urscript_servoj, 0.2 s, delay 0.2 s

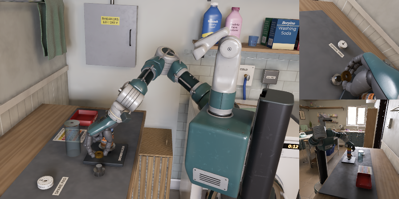R joints 118 18 -101 121 75 -62 77, 411 132 92, -1 0 -100, 82 57 0, 23, tips 15 28 124, 24 67 125, 6 65 125, -10 43 56, -22 42 51. Torso joints 590. Base. Camera -74 754 580, 41 -84 -34, -89 -45 5
servoj([2.0568, 0.3130, -1.7632, 2.1043, 1.3163, -1.0808, 1.3391])
rq_move(195)
set_thumb([0.015, 0.028, 0.124])
set_index([0.024, 0.067, 0.125])
set_middle([0.006, 0.065, 0.125])
set_ring([-0.010, 0.043, 0.056])
set_little([-0.022, 0.042, 0.051])
set_torso([0.590])
set_base([0.000, 0.000, 0.0000])

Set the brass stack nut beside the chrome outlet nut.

servoj([2.0125, 0.2565, -1.8107, 2.1211, 1.2072, -1.1317, 1.5194])
rq_move(234)
set_thumb([0.017, 0.045, 0.119])
set_index([0.022, 0.057, 0.123])
set_middle([0.006, 0.058, 0.122])
set_ring([-0.010, 0.043, 0.055])
set_little([-0.021, 0.041, 0.052])
set_base([0.000, 0.000, -0.0002])
